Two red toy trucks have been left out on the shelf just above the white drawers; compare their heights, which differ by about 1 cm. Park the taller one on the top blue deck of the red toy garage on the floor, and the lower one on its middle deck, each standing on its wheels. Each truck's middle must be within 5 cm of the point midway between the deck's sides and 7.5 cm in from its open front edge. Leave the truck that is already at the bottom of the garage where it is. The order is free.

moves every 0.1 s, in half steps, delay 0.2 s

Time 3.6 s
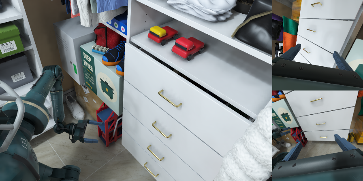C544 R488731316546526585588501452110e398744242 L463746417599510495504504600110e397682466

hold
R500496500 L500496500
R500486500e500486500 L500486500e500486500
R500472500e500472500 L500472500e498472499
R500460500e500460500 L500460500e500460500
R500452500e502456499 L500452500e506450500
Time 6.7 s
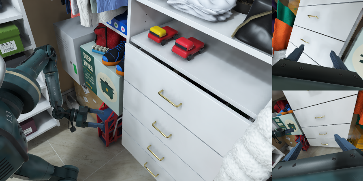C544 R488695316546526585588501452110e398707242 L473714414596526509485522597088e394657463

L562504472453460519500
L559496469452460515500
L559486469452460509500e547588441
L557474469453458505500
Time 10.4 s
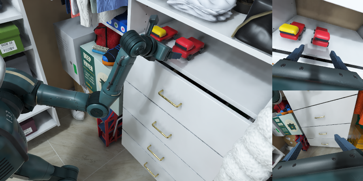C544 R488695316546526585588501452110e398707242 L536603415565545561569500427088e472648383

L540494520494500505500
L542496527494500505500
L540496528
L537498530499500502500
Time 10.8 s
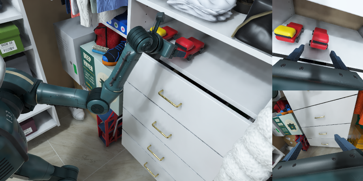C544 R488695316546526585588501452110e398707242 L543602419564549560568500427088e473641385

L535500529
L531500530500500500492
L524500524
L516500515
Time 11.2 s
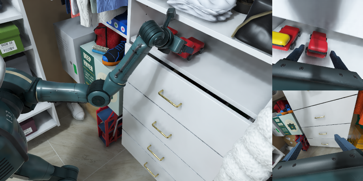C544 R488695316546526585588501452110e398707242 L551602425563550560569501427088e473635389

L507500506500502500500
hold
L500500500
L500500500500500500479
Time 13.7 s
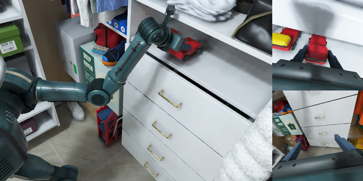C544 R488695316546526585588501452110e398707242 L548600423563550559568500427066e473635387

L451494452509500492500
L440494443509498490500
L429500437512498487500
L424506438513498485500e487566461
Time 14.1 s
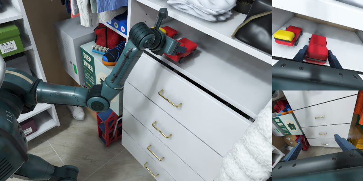C544 R488695316546526585588501452110e398707242 L539599414566544561568500427066e473643383

L420520445516496480500e477586458
L416532452519494476500
L411544462522492473500
L411550463522490473500
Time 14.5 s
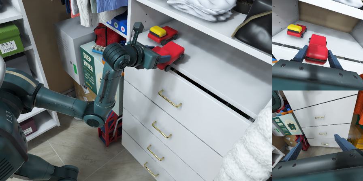C544 R488695316546526585588501452110e398707242 L523603403569527567570499428066e468661375

L416562467519492476500e438612497
L424574474514494481500e426610491
L434588483508494488500
L445600488502494494500
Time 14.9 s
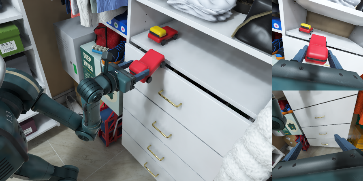C544 R488695316546526585588501452110e398707242 L505615396569506573573496432066e456684375

L456608493496496501500
L463614498492498506500
L468616501489498509500e421558543
L474618503486498511500e436544571
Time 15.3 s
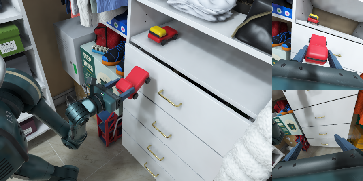C544 R488695316546526585588501452110e398707242 L495637395567507574574494434066e438701377

L477618506486498513500e437536567
L481620507485500514500e434530556
L483620508483500516500e432524549
L487620509480500517500
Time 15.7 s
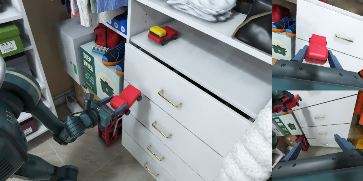C544 R488695316546526585588501452110e398707242 L490662395565520573575494435066e424709390

L486620511480500517500
L483620514482502518500e409518505
L478616519483502516500e403514505
L474614524485502514500e401506502
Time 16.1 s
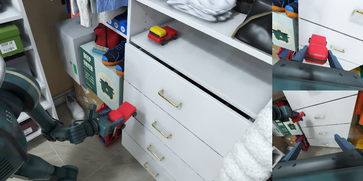C544 R488695316546526585588501452110e398707242 L487687398562538569576494435066e407714395

L470610531488502513500
L465608535488502511500
L461602541491504510500
L458598544493504508500
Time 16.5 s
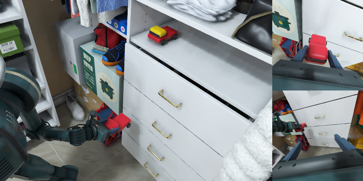C544 R488695316546526585588501452110e398707242 L481710404559550563575495434066e387714398

L455594547494504507500e425472551
L450592550496504507500e430466553
L448586556496504505500e433462551
L445584559499504504500e438458547
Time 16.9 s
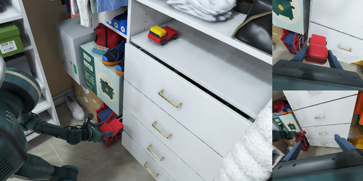C544 R488695316546526585588501452110e398707242 L472730413558556559573496432066e371708409

L445580561499504502500e444458542
L442576562501504502500e451456538
L442572564502504501500e457458533
L441570568502504499500
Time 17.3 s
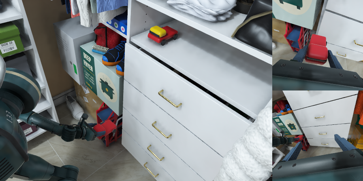C544 R488695316546526585588501452110e398707242 L461748426559558557571497430066e359699418

L438568569502504499500
L438564569504506499500
L436562571505506497500
L435560573507506498500e484484506
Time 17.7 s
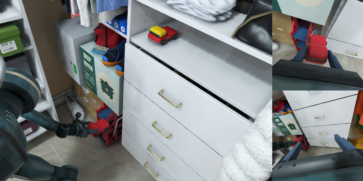C544 R488695316546526585588501452110e398707242 L448762440561556555568498427066e352692422

L436556571507504498500e490488505
L440550570506504495500e498494506
L447544561506504495500e504498507
L456536552506504495500
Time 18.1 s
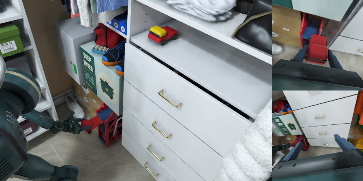C544 R488695316546526585588501452110e398707242 L435774454565553555565499424066e349689423

L468524537
L478514525
L490506512501500498500
hold
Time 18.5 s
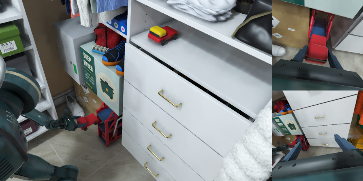C544 R488695316546526585588501452110e398707242 L427780463567550555564500423066e351689426

hold
hold
hold
L515502506
L529504515502502501500
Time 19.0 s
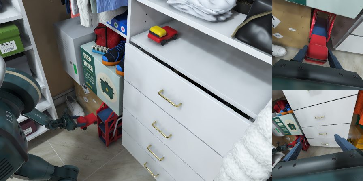C544 R488695316546526585588501452110e398707242 L427781463567550555564500423066e352689426

L541504523
L546502528
L552500536
L553500540
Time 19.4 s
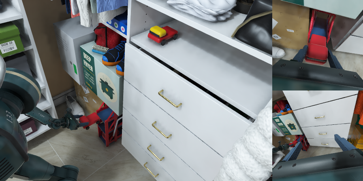C544 R488695316546526585588501452110e398707242 L433782466567550555563501422066e357692428

L554500543
L554500545
L555500545
L554498543
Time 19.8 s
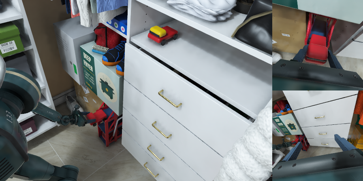C544 R488695316546526585588501452110e398707242 L444782475567550555563501422066e366695431

L551500540
L546500536
L537504530
L530504525
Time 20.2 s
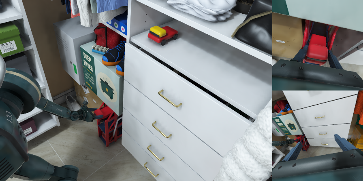C544 R488695316546526585588501452110e398707242 L455782484567550555563501422066e376697434

L524506519
L520504516
hold
L503500503
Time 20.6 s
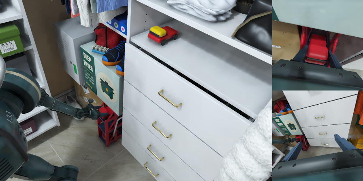C544 R488695316546526585588501452110e398707242 L462784489567550555563501422066e384698435

hold
hold
hold
L500502500
L500504500
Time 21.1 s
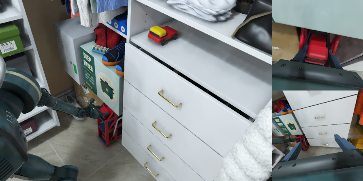C544 R488695316546526585588501452110e398707242 L462784489567550555563501422066e384698435

L502506501
L500506500
L498500499
hold
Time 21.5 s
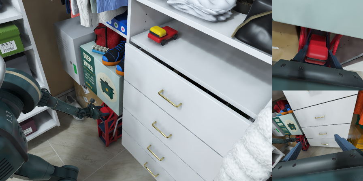C544 R488695316546526585588501452110e398707242 L463784490568549555563500422066e386698435

hold
hold
hold
hold
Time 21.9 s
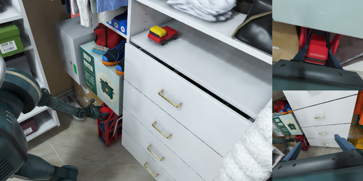C544 R488695316546526585588501452110e398707242 L462784489567550555563501422066e385698435

L500500500500500500510
L500500500500500500505
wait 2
L498500499
L486500490
L471498477
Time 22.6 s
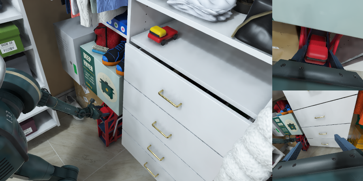C544 R488695316546526585588501452110e398707242 L462784489567550555563501422071e385698435

L456498464
L446496455
L439492451
L439484451500500500517
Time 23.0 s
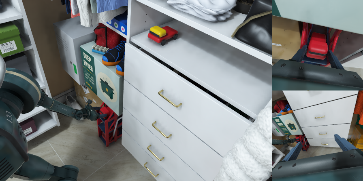C544 R488695316546526585588501452110e398707242 L456784484567550555563501422071e375697433

L452486459
L467488471
L483494487
L493498496
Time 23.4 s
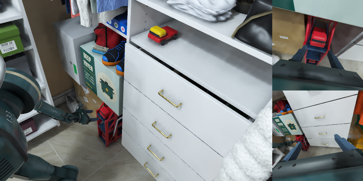C544 R488695316546526585588501452110e398707242 L444781474567550555563501422071e363694431

L500500500
hold
hold
hold
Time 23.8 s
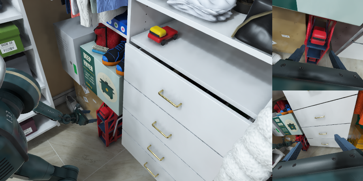C544 R488695316546526585588501452110e398707242 L443781474567550555563501422088e363693431

L502496494502500501500
L506490487504498501500
L511484476508494502500
L516476467509492505500
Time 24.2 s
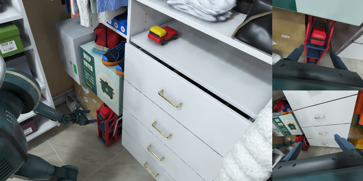C544 R488695316546526585588501452110e398707242 L443780473567550556563502423088e362694430

L521466456513490506500
L524458447517490507500
L529446436518488509500
L535434431518486511500
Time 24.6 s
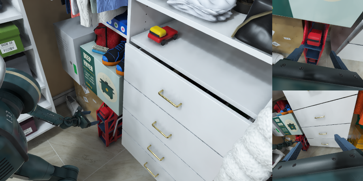C544 R488695316546526585588501452110e398707242 L448773464561546564568511428088e359697423

L537424430519486512500
L538420434519488512500
L539414437518490509500e521526464
L538410442514490508500e527526466
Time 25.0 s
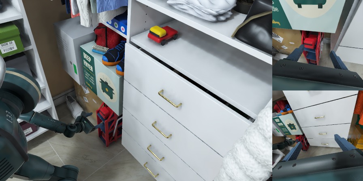C544 R488695316546526585588501452110e398707242 L455758450550542576573526437088e360702413

L539406447514490508500e531526465
L537404451512492508500e537526465
L539402453511494505500e543524469
L537400459512494503500e548524470
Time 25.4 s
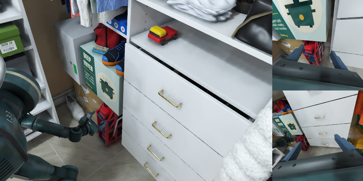C544 R488695316546526585588501452110e398707242 L463738439543537583575536445088e366707406

L538396463510494503500e554524472
L537396465508496502500e560522474
L536392469508498502500e565518477
L536392471506500500500e571516479
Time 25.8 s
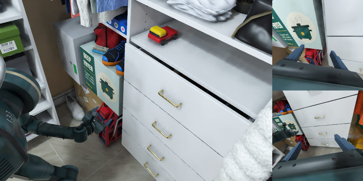C544 R488695316546526585588501452110e398707242 L472714430538532587576542451088e378712400

L534392477506500500500e578512481
L533392479505500497500e585508479
L535390481505500497500e591502481
L534388483506502495500e597496481
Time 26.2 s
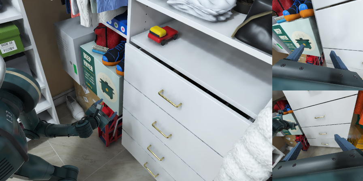C544 R488695316546526585588501452110e398707242 L478694426538529588577543452088e394714396

L533388487504504495500e601490482
L532388489502504494500e607482483
L534388491502504494500
L534388491502504494500
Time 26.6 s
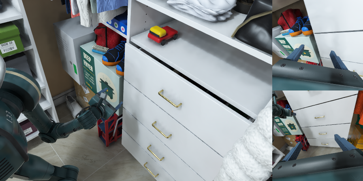C544 R488695316546526585588501452110e398707242 L485668422541526587577541451088e415712392

L535390494500506494500e601454446
L537390496498506493500e594444419
L536390498496506493500e594432434
L537390502496508491500
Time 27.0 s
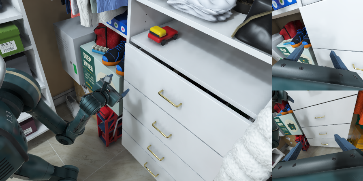C544 R488695316546526585588501452110e398707242 L492648421545525586577538449088e437702382

L540392507495508490500
L540392512490510491500
L542396519486510490500
L544400527482512489500
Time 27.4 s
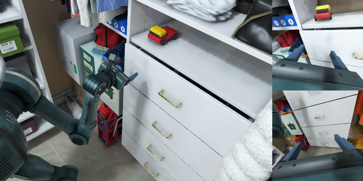C544 R488695316546526585588501452110e398707242 L500625423551526582576531443088e456684377

L546412541476514489500
L546426551470514489500
L540452555469512491500
L530474555471510493500
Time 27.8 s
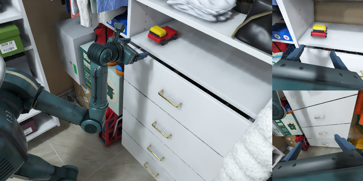C544 R488695316546526585588501452110e398707242 L509606431560535572572515432088e469661378

L520492545478508496500
L512498529484506497500
L506502514
hold
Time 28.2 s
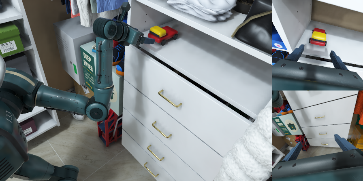C544 R488695316546526585588501452110e398707242 L514603439566544561568501427088e472650382

hold
hold
L513500512
L526500524498500501500
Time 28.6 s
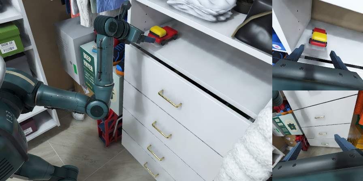C544 R488695316546526585588501452110e398707242 L514603440566544561568500427088e472649382

L540502535497500503500
L545502540497500503500
L548502543496500505500
L546502543496500505492
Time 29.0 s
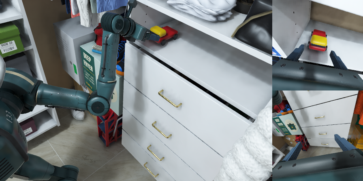C544 R488695316546526585588501452110e398707242 L522603447565547560568500427088e473646386

L538502534497500503500
L528502525
L515500513
hold
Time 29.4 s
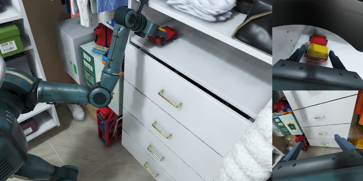C544 R488695316546526585588501452110e398707242 L530604454563550559568500427080e473641391

L500500500
L500500500500500500475
hold
hold
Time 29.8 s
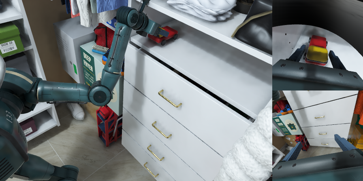C544 R488695316546526585588501452110e398707242 L530604455563550559568500427075e473641392

L500500500
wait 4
L500498500
L499492498
L493484494
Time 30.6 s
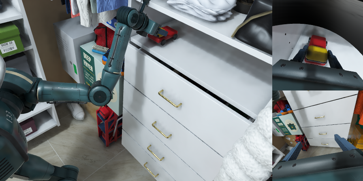C544 R488695316546526585588501452110e398707242 L530604455563550559568500427065e473641392

L484484485
L475490478
L475498478
L480498482
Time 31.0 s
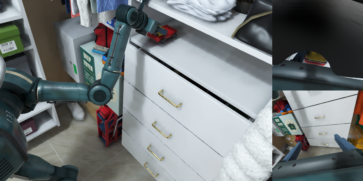C544 R488695316546526585588501452110e398707242 L528601453563550559568500427065e473640390

hold
hold
L500500500
hold
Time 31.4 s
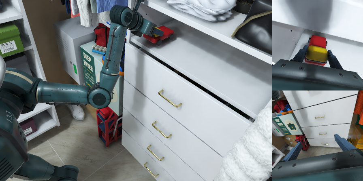C544 R488695316546526585588501452110e398707242 L525601449563550559568500427065e473641389

L497498497
L485498487501500498500
L471498473
L453496453503500497500
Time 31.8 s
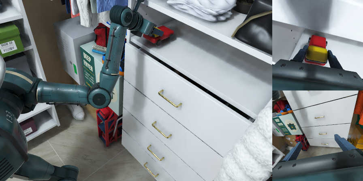C544 R488695316546526585588501452110e398707242 L525601449563550559568500427065e473642388

L438496440506498495500e494522442
L429498436512496495500e490530435
L429504437516494496500
L436510448524488497500
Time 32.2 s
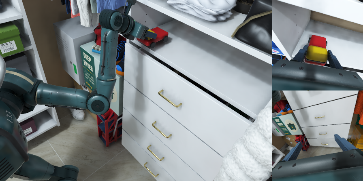C544 R488695316546526585588501452110e398707242 L512601437565545562569501427065e472646378

L446512457530484498500
L454516464534482499500
L457516469535480500500
L458516471535478502500
